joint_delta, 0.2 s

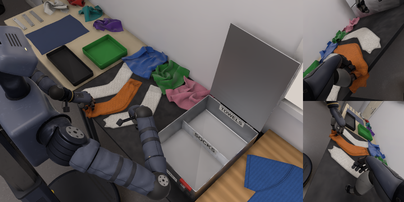R joints 43 52 -66 117 66 -53 -11, 423 -112 904, 0 0 -100, 36 93 0, 53, tips 15 13 124, 21 81 125, 4 81 125, -12 81 122, -27 82 109. L joints 23 62 -83 131 -12 -55 75, 331 167 819, 10 -4 -99, -93 36 -11, 0, tips 18 -46 121, 22 -59 126, 4 -54 124, -12 -51 121, -28 -53 109. Torso joints 762. Base. Camera -26 -738 2062, 41 46 -79, 73 -68 -1

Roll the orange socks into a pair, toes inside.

R500500500500500500500499t500500500i500500500m500499500r500500499l500499500 L493511500515494495502500t501480490i498518493m500506497l500500500 B500500500
